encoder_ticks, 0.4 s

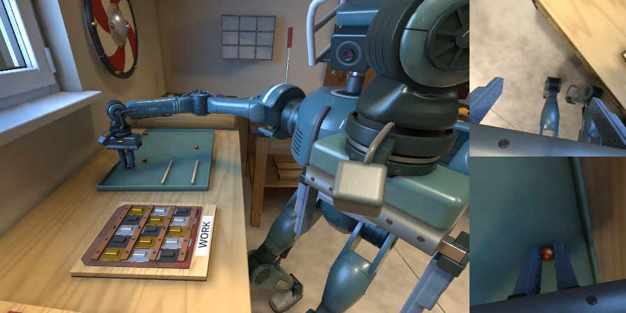R joints 81 65 -77 64 -95 93 -55, 494 -532 22, -1 1 -100, 80 -60 -1, 17. L joints 143 47 -120 99 -55 97 -135, 415 243 250, 0 0 -100, 0 -100 0, 110. Torso joints 243. Base. Camera 613 307 455, -52 -72 -46, -82 58 2
2969,2791,1169,2773,967,3102,1417,17,3674,2578,686,3176,1426,3147,515,110,243,0,0,2048

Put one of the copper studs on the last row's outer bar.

2998,2789,1177,2772,962,3139,1417,0,3674,2578,686,3176,1426,3147,515,110,243,0,0,2048
